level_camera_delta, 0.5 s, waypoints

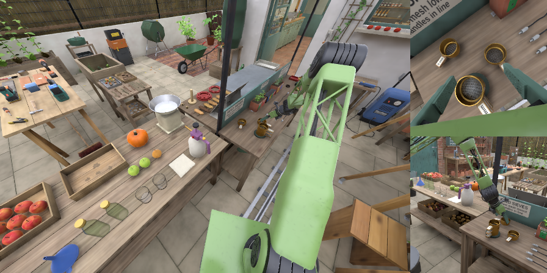R 529 761 902, -24 84 48, 90 1 44, 104. Camera 915, 0 74 67, 100 0 0

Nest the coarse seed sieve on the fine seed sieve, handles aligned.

R530550585504486502500
